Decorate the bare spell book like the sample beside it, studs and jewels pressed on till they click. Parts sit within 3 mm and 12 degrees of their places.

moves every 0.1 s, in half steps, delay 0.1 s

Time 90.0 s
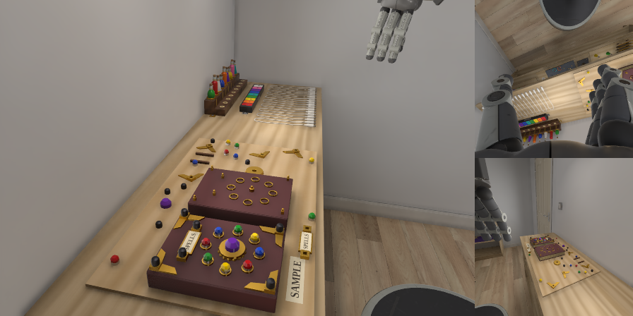C528 R613541501500600500439500421152t500408676i530590678m500590678r470590678e664433426

hold
B500500504
B501500514
B502500527
R497500499 B502500540
B503500552
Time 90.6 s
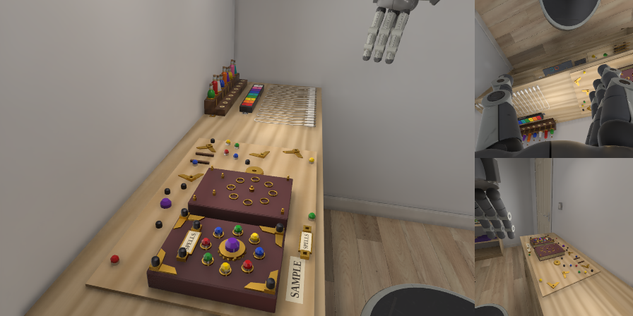C528 R607541498500600500444500417152t500408676i530590678m500590678r470590678e662433425

R499500498 B504500561
R499500498 B504500568
B504500572
B504500573
B504500572
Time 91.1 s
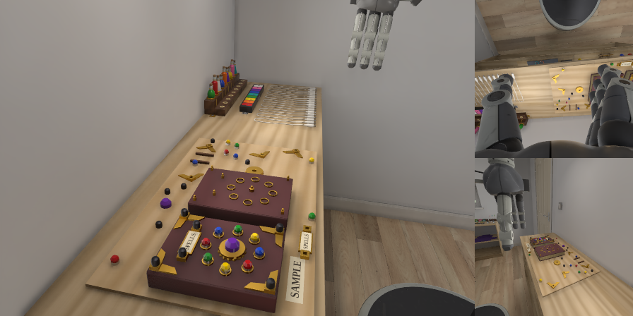C528 R586541477500600500466500406152t500408676i530590678m500590678r470590678e657433421

B504500569
B504500564
B503500555
B503500544
B502500532
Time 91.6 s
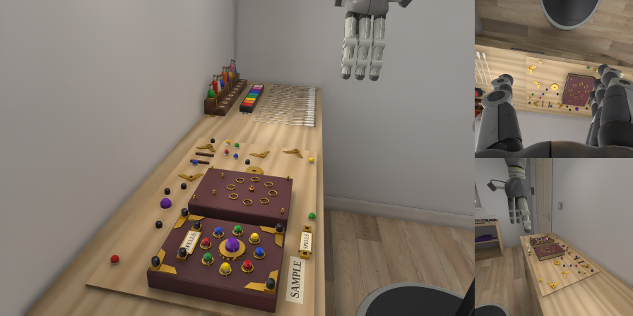C528 R571541455500600500488500401152t500408676i530590678m500590678r470590678e653433416

R500500502 B501500519
B502500509
B511500513
R500500502 B524501529
R494502499 B537502546
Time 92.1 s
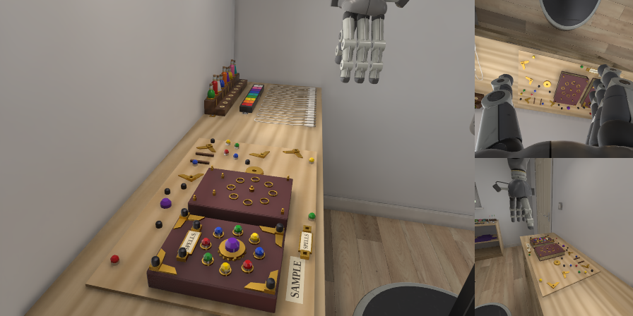C528 R564541445500600500497500400152t500408676i530590678m500590678r470590678e650433414

B547502557
R496500497 B551503561
R498500498 B549503561
B542502552
B532501538
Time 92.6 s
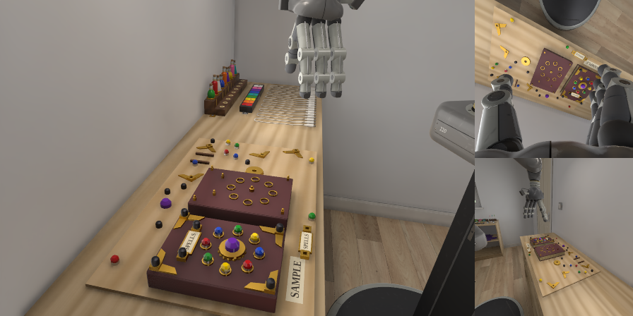C528 R533541418500600500519500402152t500408676i530590678m500590678r470590678e625433407

B518501521
R503498503
R505498504
hold
hold
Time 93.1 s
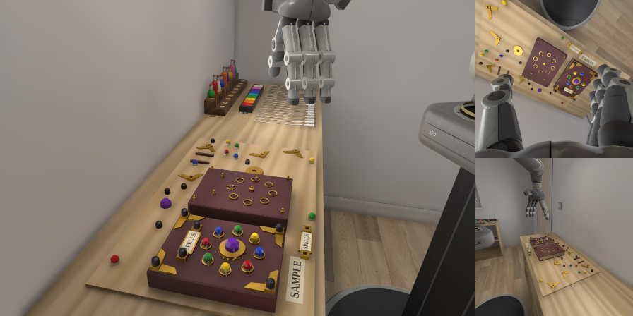C528 R526541411500600500524500403152t500408676i530590678m500590678r470590678e616433403

hold
hold
hold
Ri500506497r500506497
Ri500517492r500517492
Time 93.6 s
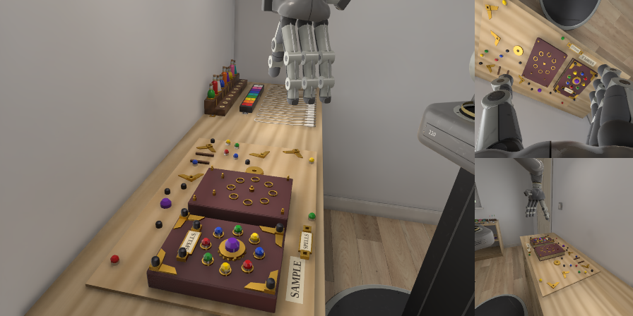C528 R526541411500600500524500403152t500408676i530590678m500590678r470590678e616433403

Ri500522488r500522488
Ri500522487r500522487
Ri500518488r500518488
Ri500514489r500514489
hold
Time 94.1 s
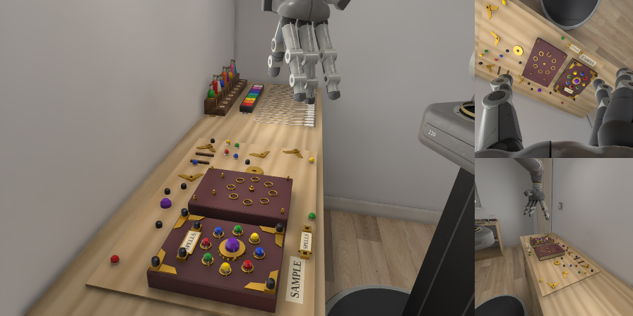C528 R526541411500600500524500403152t500407676i530619662m500590678r470619662e616433403

hold
R505510498t500504500m500496500
R512520498t500512500m500488500
R516528498500498500500
R517534496t500510499m500490499
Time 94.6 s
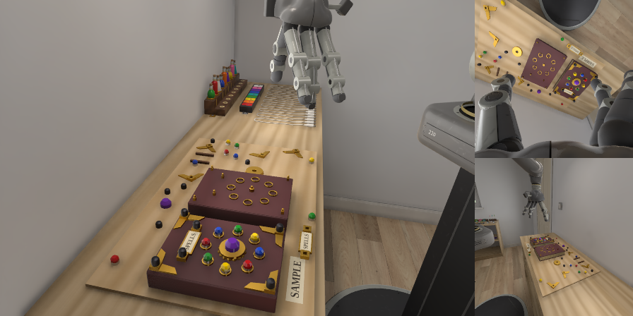C528 R528544410500600500524500403144t500415677i530625657m500582679r470625657e617433403

R517538496500498500500t500508499m500490499
R517538496t500507500m500489500
R517538496t500507500m500488500
R517536496500498500500t500507500m500487500
R517536496t500507500m500488500
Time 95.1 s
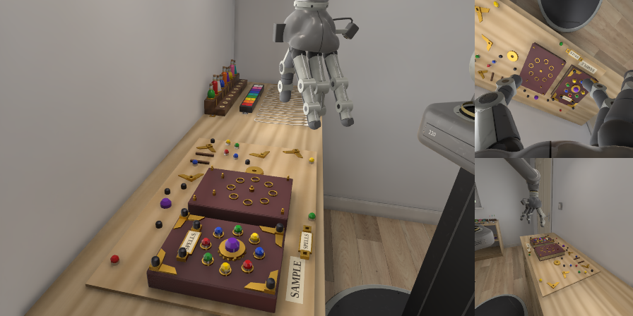C528 R532554409500600500525500403119t500425676i530625657m500568678r470625657e616433403

R517538496t500508500m500488500
R514538497500498500500t500508500m500488500
R514536497t500509500m500488497
R517538496t500509500m500488492
R517538496t500510499m500487485
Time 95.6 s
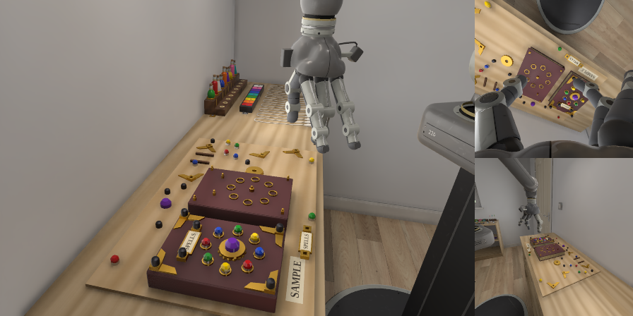C528 R537565408501600500527500404087t500437676i530625657m500547676r470625657e613433403

R516538498499498502500t500510499m500488485
R514536497t500510500m500489490
R514536497500498500500t500510497m500490496
R515538495t500512490m500490499
R515538495t500512486m500494499
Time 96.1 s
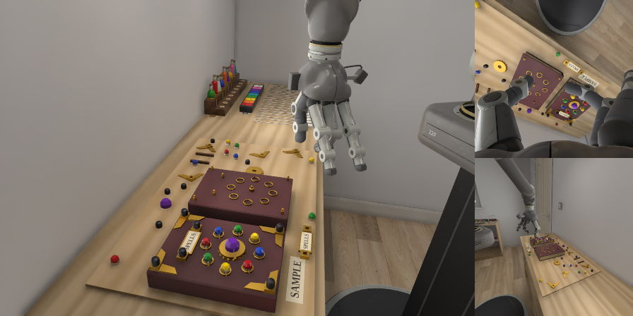C528 R541576407500600500528500404054t500451675i530625657m500529660r470625657e608434402

R516538498t500512485m500495500
R514538497500498500500t500511490m500496500
R514538497t500509495m500497500
R512538496t500507499
R512538496t500505500
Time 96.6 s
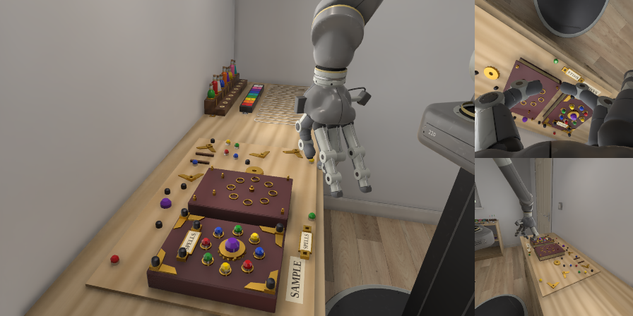C528 R545587406501600500529500404030t500468657i530625657m500521660r470625657e601436402

R513538499t500507501
R512538498499498502500t500503500i500499501m500497499r500499501
R507530498t500506498i500495505m500491496r500495505
R505522498t500500499i500500501m500499500r500500501
R503512499t500504498i500497503m500495498r500497503
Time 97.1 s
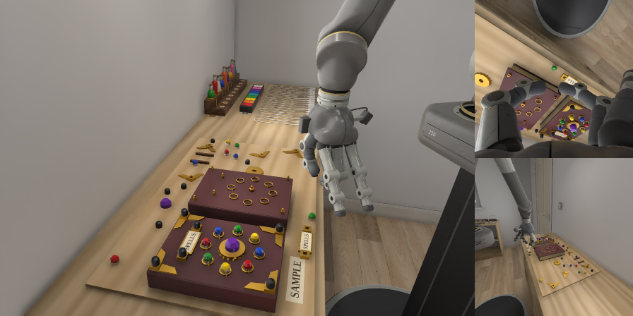C528 R547596406500600500530500405021t500474658i530624658m500518659r470624658e593439402

R500504500t500501501i500502498m500505502r500502498
hold
R500500500
Ri500503497r500503497
hold
Ri500504496r500504496
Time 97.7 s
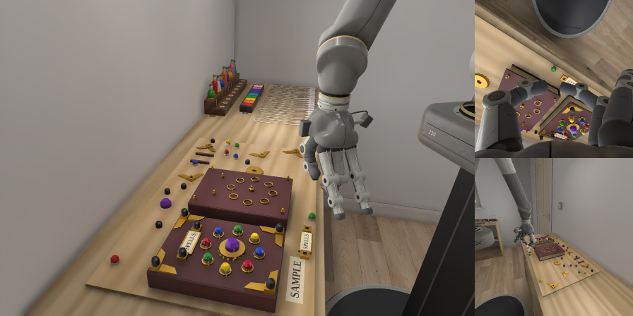C528 R548598405500600500530500405021t500476658i530622660m500521660r470622660e591440402

R502502501
R502506501501500498500
R502528501
R501550498
R500558500
R502552501
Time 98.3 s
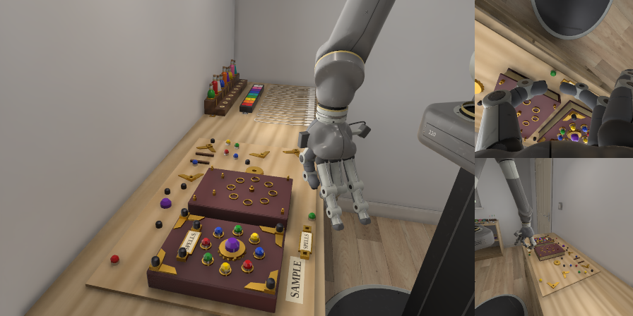C528 R548605405501600500530500405021t500476658i530622660m500521660r470622660e584443402

R503536499
R501520498
R500510500
hold
hold
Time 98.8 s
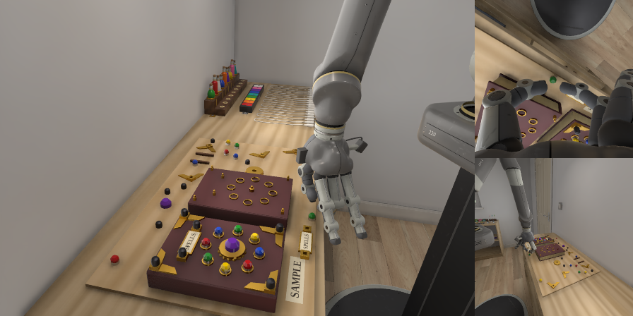C528 R548613405501600500530500405021t500476658i530622660m500521660r470622660e574448403

hold
R500502500
R499508502499500502500
R499510502
R500510500
R500510500
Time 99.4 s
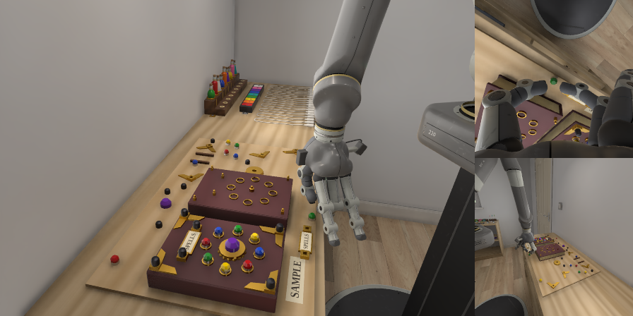C528 R548614406500600500530500405021t500476658i530622660m500521660r470622660e573449404

R500510500
R500510500
R500510500
R500508500
R500506500
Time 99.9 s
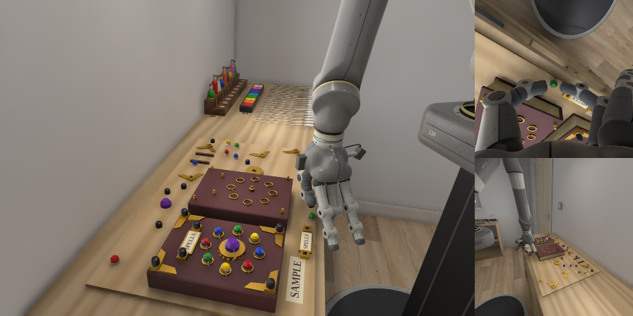C528 R548617406500600500530500405021t500476658i530622660m500521660r470622660e570451404

R500506500
R500506500
R500504500
R500504500
R500506500
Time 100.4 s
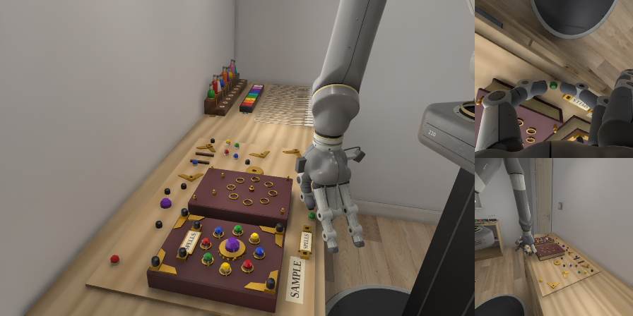C528 R548619406500600500530500405021t500476658i530622660m500521660r470622660e568453404

R500506500
R500504500
R500504500
R499506502
R499506502
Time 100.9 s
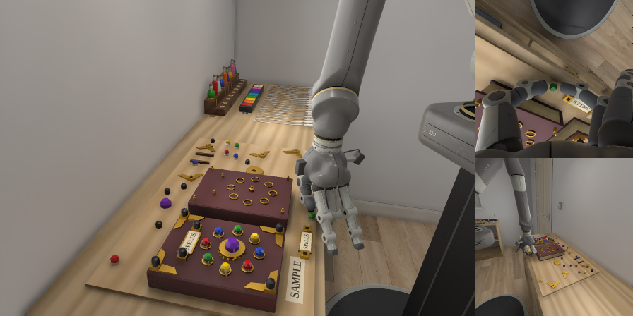C528 R548620406500600500530500405021t500476658i530622660m500521660r470622660e567454404

R500506500
R501506498
R500506500
R500504500
R500504500
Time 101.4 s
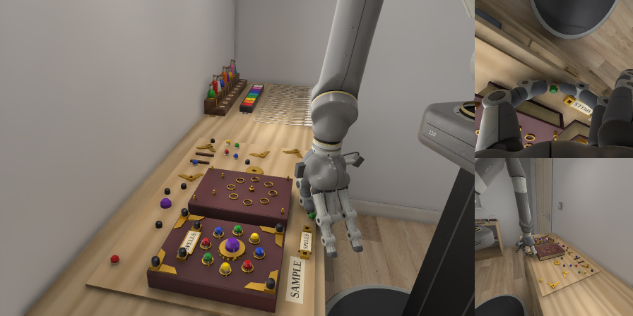C528 R548622406500600500530500405021t500476658i530622660m500521660r470622660e565455405

R500506500
R500506500
R500506500
R500500500
hold
hold
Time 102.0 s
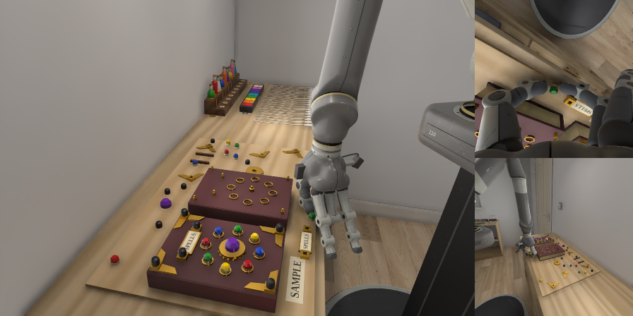C528 R548623406500600500530500405021t500477658i530622660m500521660r470622660e564456405

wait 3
R494494498
R491486496
R493490497
hold
R500500500
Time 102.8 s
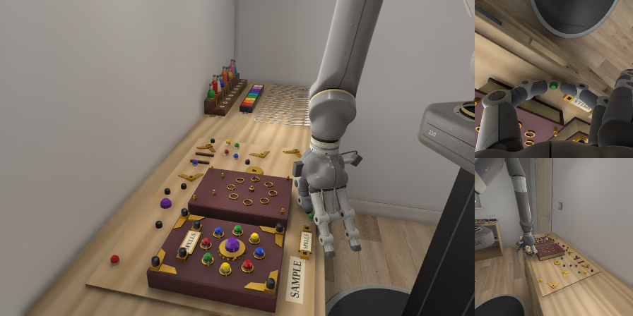C528 R547621405500600500530500405021t500476658i530622660m500521660r470622660e566455404

hold
Rt500504500i500503497m500496500r500503497
Rt500505500m500495500
Rt500505500
Rt500504500m500495500
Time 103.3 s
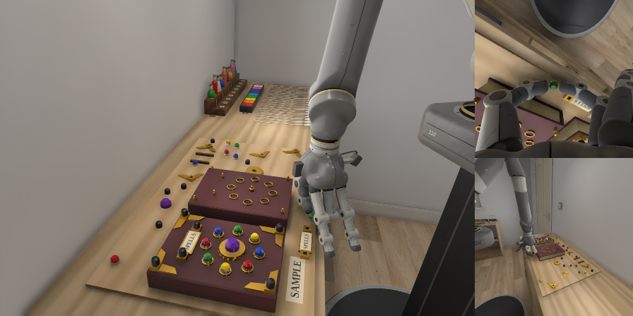C528 R547621405500600500530500405016t500479658i530621660m500518660r470621660e566455404

Rt500503500m500495500
Rt500499500m500495500
R500498500t500501498i500502498m500496497r500502498
R500486500i500501499r500501499
R499470502t500504498i500501499m500496498r500501499
R497448503501508498500i500501499r500501499
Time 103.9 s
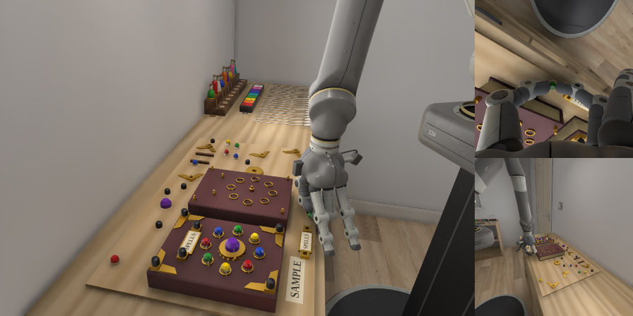C528 R546619405500600500530500405009t500481657i530620661m500513659r470620661e567454404

R491432505501520498500t500505498i500501499m500495498r500501499
R485436511500540500500i500501499m500494497r500501499
R477452519500558500500t500505498i500501499m500492496r500501499
R472470521500566500500t500506498i500501499r500501499
R472480521501570498500t500506497m500491495
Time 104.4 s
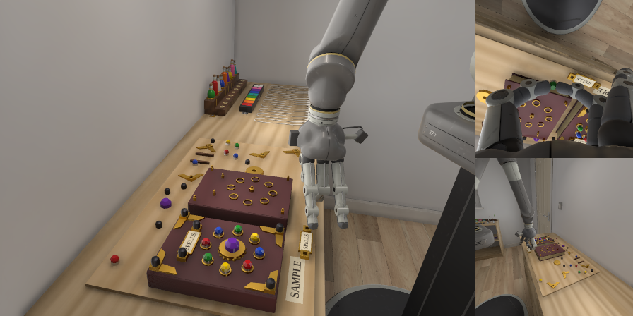C528 R543604408500600500502500400008t500482658i530617664m500514660r470617664e582444402

R474486522501570498500
R473492524500570500500t500507496i500502498m500489494r500502498
R473494524500570500500e487508480
R472494523500568500500t500508496i500502498m500487494r500502498
R472496521500568500500
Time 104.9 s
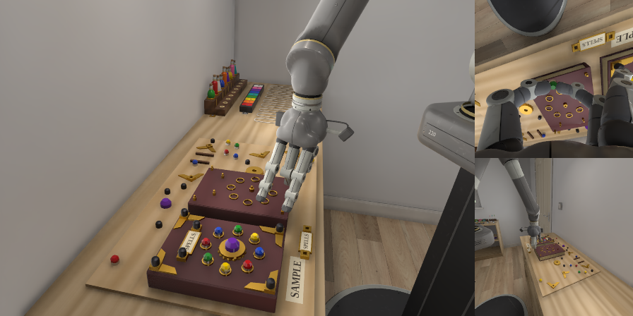C528 R536601414500600500438500421008t500482658i530614666m500514660r470614666e580445398

R474498522502570501500t500509495i500504497m500486493r500504497
R474498522502570501500t500510494i500504497m500485491r500504497
R474500522500568500500
R472500523500568500500t500512493i500502498m500483490
R473502524500570500500
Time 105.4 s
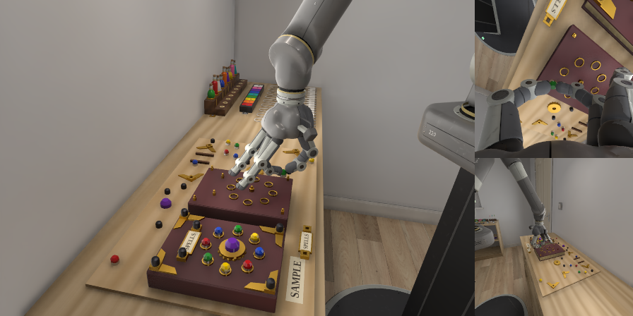C528 R528600420500600500403500477008t500482658i530613666m500513660r470613667e575448393

R472502521500570500500m500482489r500502499
R474502522500570500500
R474504522501568503500t500513492i500504497m500481488r500501499e474526473
R474504522501568503500
R473506519500568500500t500514492i500504497m500479487r500497502
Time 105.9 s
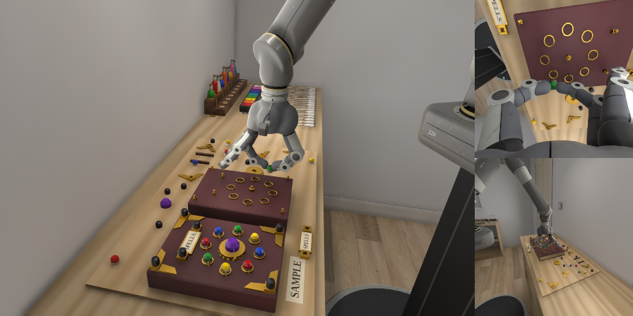C528 R521601426500600500410500543008t500482658i530610669m500514660r470614666e568454387

R475508520500564500500t500515491i500503498r500496503
R479510520500554500500m500478486r500495503
R483510515499542502500
R490512509501528503500t500516490i500501499m500476485
R493510506502516501500m500476484r500496502
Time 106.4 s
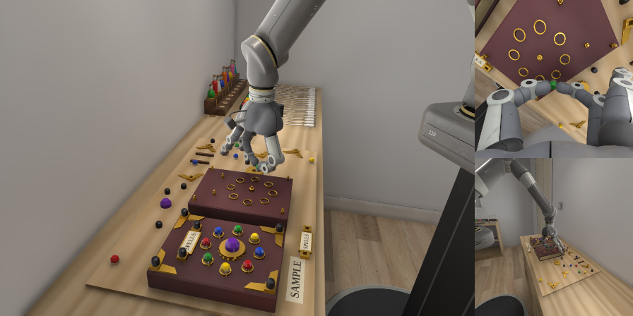C528 R514603431500600499446501584008t500483659i530612667m500514660r470609669e561462382

R497508501500506500500i500499500m500475484r500494503
R500504500500502500500t500517489i500497502m500475483r500493504
Rt500514491i500493505m500479487r500492505
Rt500511494i500492505m500484491r500491504
Ri500494504m500485491
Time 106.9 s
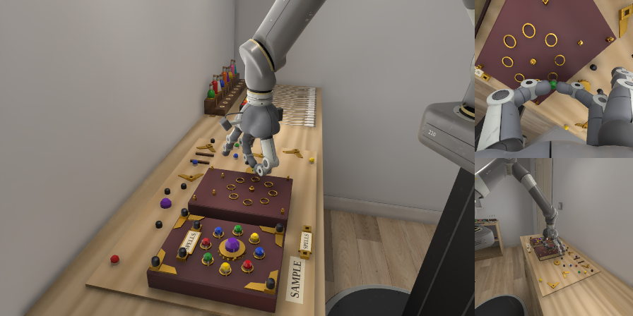C528 R514605432500600500453500588008t500483659i530610669m500514660r470602673e559464382

Ri500499500
Rt500510493i500499501r500499501
R499504497
R499510497
R499514497i500503498
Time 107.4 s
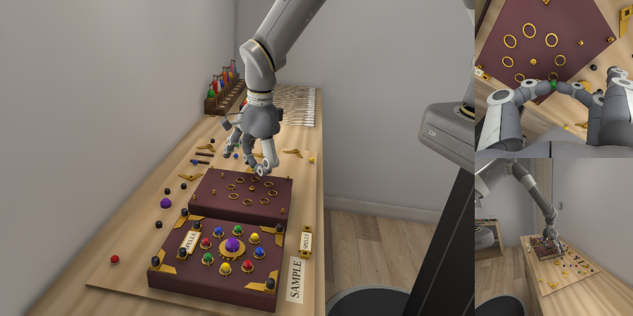C528 R514605432500600500453500588008t500483659i530605672m500514661r470595676e559464382

R500514500
R500516500
R500520500
R500522500
R500520500
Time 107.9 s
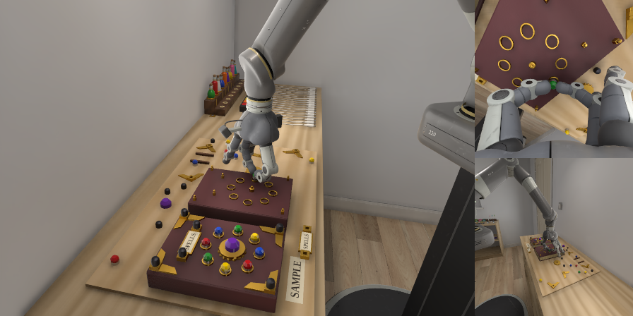C528 R513609432500600500453500588008t500483659i530605672m500514661r470595677e557467382

R502518501t500512493m500482490
R502520501t500514492m500479488
Rt500516492m500476486
R502516501t500518491m500473484
R502504501t500519489m500471481
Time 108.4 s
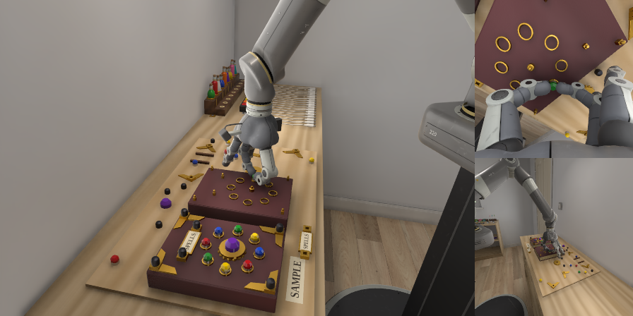C528 R513611432499600500453500588008t500482657i530605672m500514659r470595677e556467383

R502494501t500520488m500470480
R502492501m500469479
hold
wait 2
R500500500
hold
